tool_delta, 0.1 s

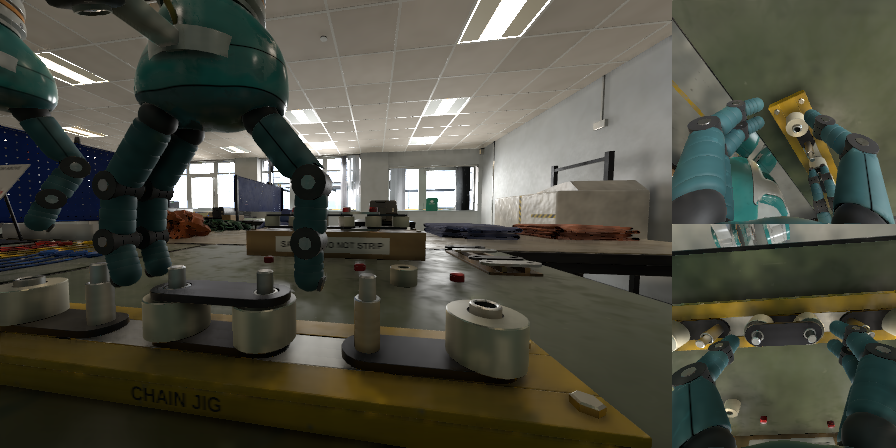R -75 31 151, -1 100 1, -99 -1 17, 100, tips 0 -60 145, 12 57 147, -12 58 147. L -284 0 187, -1 100 1, 62 0 78, 44, tips 0 31 146, 12 -30 147, -12 -30 147. Base. Camera 101, 0 5 100, 100 0 0

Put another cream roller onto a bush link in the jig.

R500500482500500500499t500501500i500501500m500499500 L500500500500500500501t500501500i500500500m500500500 B500500500
